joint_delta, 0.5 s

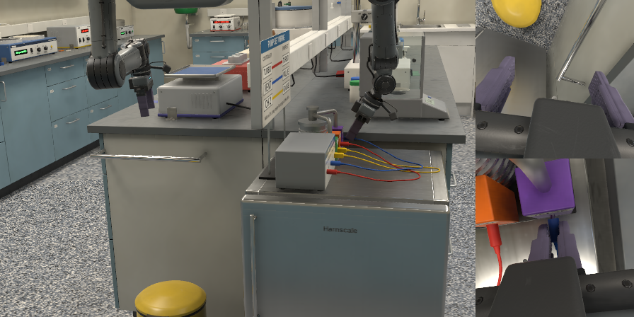R joints 45 68 -102 69 -28 31 12, 327 -474 56, 5 49 -87, 99 -11 0, 12. L joints -23 -4 0 121 4 -94 89, 317 223 154, 8 -7 -99, 99 8 7, 94. Torso joints 669. Base. Camera -1776 -415 562, 95 15 -27, 14 -99 -3

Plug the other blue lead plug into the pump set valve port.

R494488507505506505504488 L501499505501500498496500 B500500500
